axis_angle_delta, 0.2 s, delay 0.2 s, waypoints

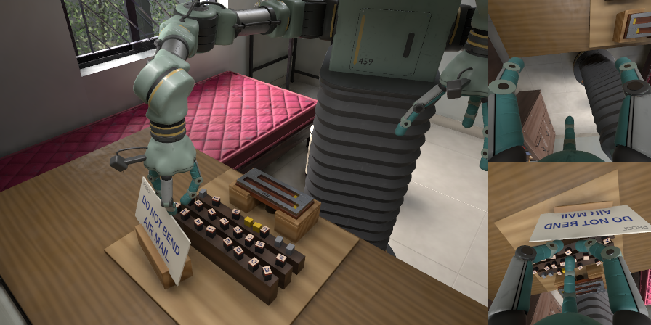R 629 -364 203, 4 -3 -100, -96 -27 -3, 23, tips 0 -20 147, 16 10 146, -17 10 146. L 462 110 344, 0 0 -100, 0 -100 0, 142, tips 0 82 147, 71 -41 147, -71 -41 147. Base. Camera 1075 -83 659, -78 -24 -58, -30 95 0

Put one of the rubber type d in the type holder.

right position: 0.0 1.0 -0.3; rotation: 0.19 0.17 -0.97 0.5; gripper: 2.3; thumb: 0.0 0.0 0.0; index: 0.1 0.0 0.0; middle: 0.0 0.0 0.0
left position: 0.0 0.0 0.0; rotation: -0.70 -0.71 -0.12 0.1
base: 0.0 0.0 0.0
